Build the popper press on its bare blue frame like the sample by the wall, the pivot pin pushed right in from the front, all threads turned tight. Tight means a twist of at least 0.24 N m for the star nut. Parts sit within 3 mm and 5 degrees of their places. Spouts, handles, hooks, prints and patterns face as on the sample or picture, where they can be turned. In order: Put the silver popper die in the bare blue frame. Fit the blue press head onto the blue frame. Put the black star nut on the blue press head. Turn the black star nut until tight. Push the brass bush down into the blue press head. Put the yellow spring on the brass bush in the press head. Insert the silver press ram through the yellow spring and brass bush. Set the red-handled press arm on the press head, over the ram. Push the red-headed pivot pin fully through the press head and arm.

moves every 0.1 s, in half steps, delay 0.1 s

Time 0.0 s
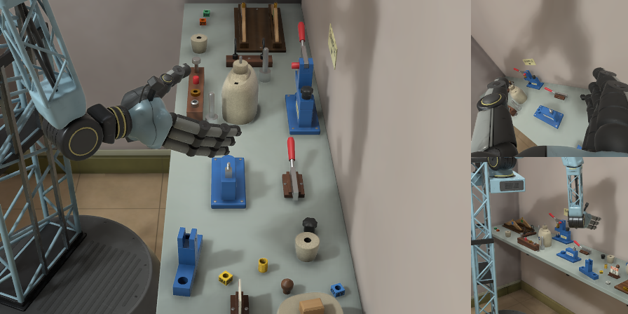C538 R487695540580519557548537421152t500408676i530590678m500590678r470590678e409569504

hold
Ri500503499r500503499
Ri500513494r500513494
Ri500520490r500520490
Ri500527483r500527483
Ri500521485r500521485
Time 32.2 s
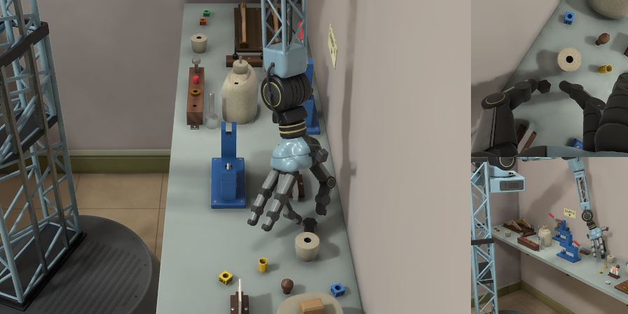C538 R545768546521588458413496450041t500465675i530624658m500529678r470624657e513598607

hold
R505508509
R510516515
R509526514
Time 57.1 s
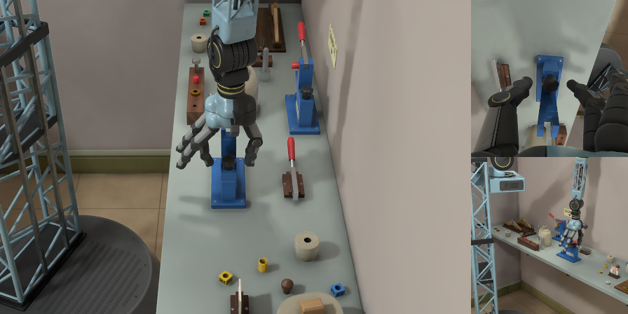C538 R501752574500600501400500496070t500453684i530611667m500546684r470612668e497567570

Rt500483494i500507494m500513496r500505496
Rt500490495r500504497
R500500503t500497498m500502499r500507494
R495494517500496500500t500503498m500496499
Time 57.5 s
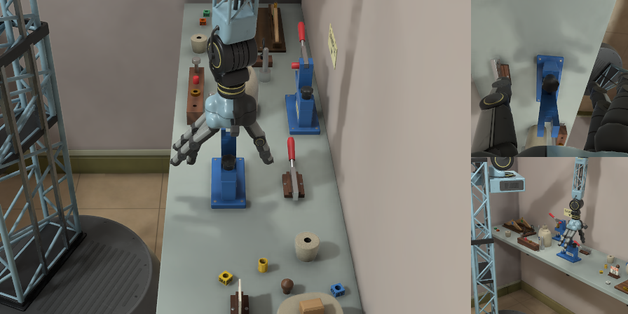C538 R502752574500600501400500496152t500410677i530624657m500589679r470620661e497567570

R491490533500492500500t500507499m500492499
R486482558500488500500t500509499m500491499
R480476580500486500500t500510500m500491500
R477472596500484500500t500509500m500490500
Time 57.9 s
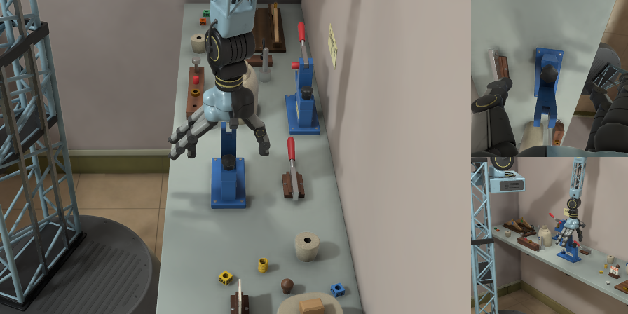C538 R500750581500600501400500491142t500416676i530624657m500581678r470624657e498566573

R475472603500484500500t500508500m500489500
R474472604500484500500t500507500m500489500
R475470603500484500500t500506500m500489500
R477470601500482500500t500507500m500489500e514476587
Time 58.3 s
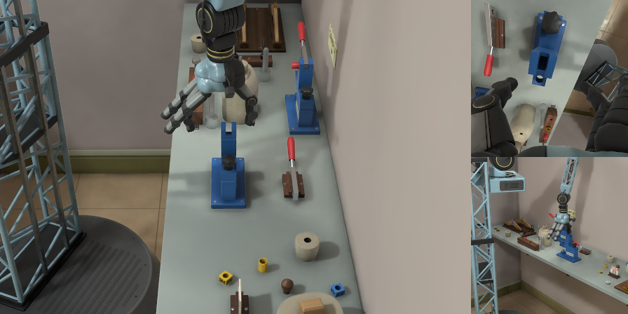C538 R495744603500600500402500480119t500426676i530624657m500568678r470624657e500561585

R475470603500482500500t500507499m500489500
R475472603500484500500t500508499m500489500
R474472601501484502500t500508500m500489500
R475472603501482502500t500509500m500489495
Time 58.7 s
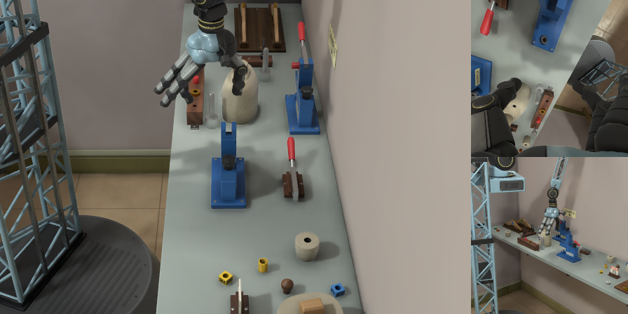C538 R490737625500600500405500468097t500434676i530624657m500555678r470624657e503556603

R475474603500482500500t500509500m500488490
R477480604500484500500t500510500m500489486
R474488604500484500500t500509500m500490487
R475502603500482500500t500509498m500491492e491502618
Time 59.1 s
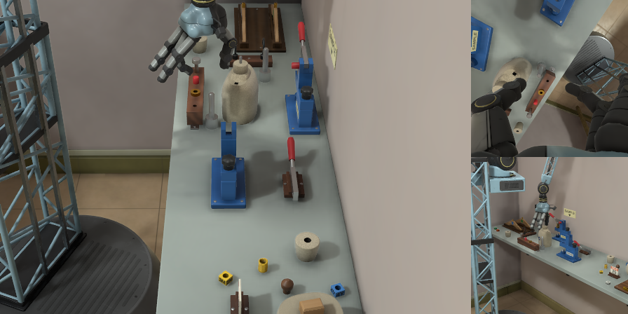C538 R485732647500600500410500456072t500444676i530624657m500539668r470624657e502551625

R475518603500482500500t500510492m500495496e492520617
R479544592500484500500t500511487
R483570574500484500500t500511484m500496500
R488590549500484500500t500510489
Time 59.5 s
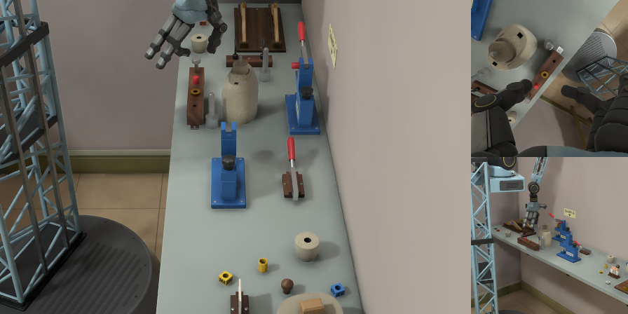C538 R480736668500600500416500445050t500457669i530624657m500531660r470624657e501555648

R492600528500482500500t500509494
R498600510502482499500t500505500m500499500
R498594501503484500500t500499504i500498502m500493497r500499501e523600499
R499572498503488500500t500494503i500501500m500499500r500500499e514574501
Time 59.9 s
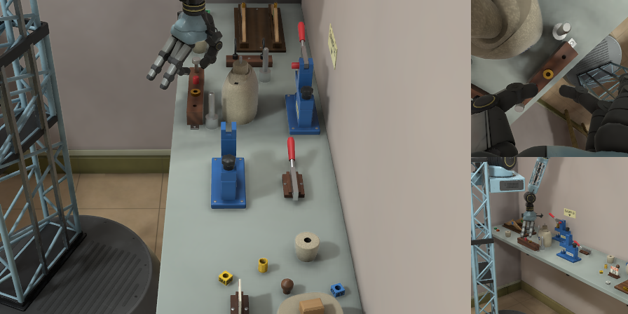C538 R478757676500600499424499435036t500468657i530624657m500527660r470624657e506577656

R500548500502490499500t500498499i500501500m500501500e507552502
R500524500t500503497m500503501r500501499e506524495
Rt500503498e503508495
R502500499500500500500
